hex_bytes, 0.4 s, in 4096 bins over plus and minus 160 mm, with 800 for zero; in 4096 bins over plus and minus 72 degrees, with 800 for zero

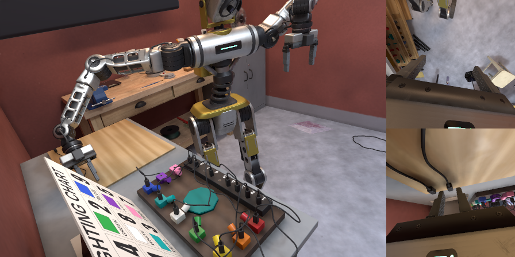R -440 488 635, 45 71 -54, 76 0 65, 28. L 377 264 908, 0 100 0, 93 0 36, 110. Base. Camera 524, -7 47 88, 99 15 0

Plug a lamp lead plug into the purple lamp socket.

85D804855800800800BF6800800800800800800000800800800
